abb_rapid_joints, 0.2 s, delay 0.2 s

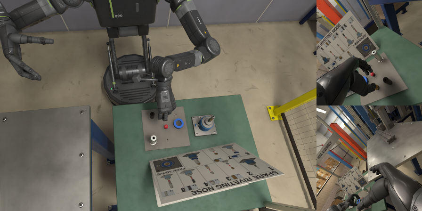R joints 39 71 14 122 -88 66 -85, 432 -285 386, 35 91 -24, 91 -39 -13, 96, tips 15 -12 123, 21 106 124, 4 106 125, -13 107 122, -28 104 102. L joints 75 24 -59 99 38 -96 59, 565 82 105, 3 0 -100, -100 -4 -3, 32, tips 15 -23 124, 24 -70 126, 6 -70 125, -10 -40 66, -21 -39 59. Torso joints 246. Base. Camera 825 -33 911, -33 13 -93, 17 98 7
T_ROB_R: MoveAbsJ [38.7,70.5,13.9,121.6,-88.4,66.4,-84.8], vmax, fine, tool0;
T_ROB_R: g_MoveTo 96.0;
T_ROB_R: Set_thumb [14.9,-12.0,123.1];
T_ROB_R: Set_index [21.1,105.7,124.2];
T_ROB_R: Set_middle [3.9,106.3,125.3];
T_ROB_R: Set_ring [-12.6,106.7,121.6];
T_ROB_R: Set_little [-28.2,104.4,102.2];
T_ROB_L: MoveAbsJ [74.7,24.2,-58.9,99.0,38.2,-96.4,58.8], vmax, fine, tool0;
T_ROB_L: g_MoveTo 31.8;
T_ROB_L: Set_thumb [14.7,-23.5,124.4];
T_ROB_L: Set_index [24.0,-70.3,125.8];
T_ROB_L: Set_middle [6.3,-70.2,125.5];
T_ROB_L: Set_ring [-9.8,-40.4,65.9];
T_ROB_L: Set_little [-21.1,-38.8,59.2];
Set_torso [246.2];
Set_base [0.0,0.0,0.0];

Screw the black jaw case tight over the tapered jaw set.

T_ROB_R: MoveAbsJ [38.9,70.6,13.8,121.6,-88.4,66.3,-84.7], vmax, fine, tool0;
T_ROB_L: MoveAbsJ [72.6,21.4,-60.9,99.4,36.1,-94.7,59.4], vmax, fine, tool0;
T_ROB_L: g_MoveTo 32.2;
T_ROB_L: Set_thumb [14.7,-23.6,124.4];
T_ROB_L: Set_index [24.0,-70.4,125.8];
T_ROB_L: Set_middle [6.3,-70.3,125.4];
T_ROB_L: Set_ring [-9.8,-40.5,66.1];
T_ROB_L: Set_little [-20.9,-38.8,59.2];
